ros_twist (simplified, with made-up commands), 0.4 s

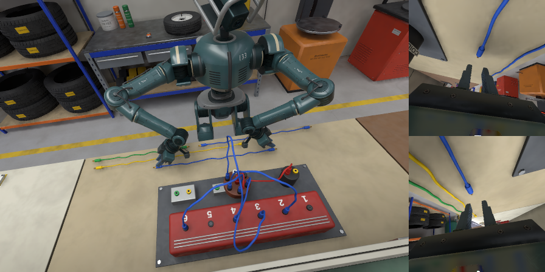R 350 -393 72, 1 -65 -76, 100 -1 3, 23. L 337 182 71, 1 66 -75, -100 -4 -4, 23. Base. Camera 870 -172 832, -65 2 -76, 13 99 -8

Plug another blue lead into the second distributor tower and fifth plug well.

right_twist: {linear: {x: -0.024, y: -0.022, z: -0.016}, angular: {x: -0.13, y: 0.06, z: 0.06}}
right_gripper: {position: 0.023}
left_twist: {linear: {x: -0.002, y: 0.022, z: -0.011}, angular: {x: 0.15, y: 0.08, z: -0.08}}
left_gripper: {position: 0.023}
cmd_vel: {linear: {x: 0.000, y: 0.000}, angular: {z: 0.000}}
